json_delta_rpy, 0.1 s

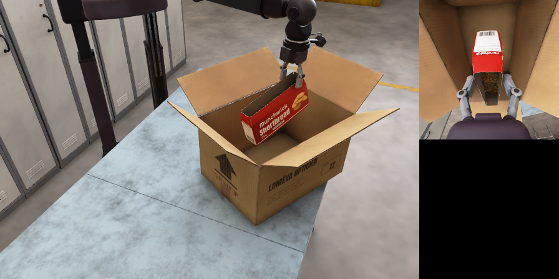R 880 383 1188, 2 -5 -100, 96 27 1, 48. Camera 1661 -111 1687, -75 24 -61, 33 94 -3

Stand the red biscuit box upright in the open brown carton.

{"arm": {"position": {"x": 0.0, "y": 0.0, "z": -9.4}, "grip": 0.55}}
